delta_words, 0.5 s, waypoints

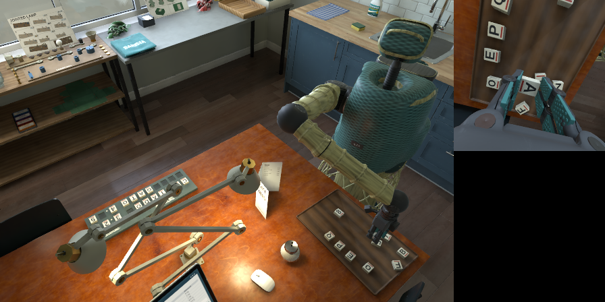R 587 1194 684, 0 100 -1, 80 0 60, 35. Base. Camera 1301, -2 71 71, 100 3 0

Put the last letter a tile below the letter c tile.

R left 154 up 72 away 92 cw 15 close 14 B500500500
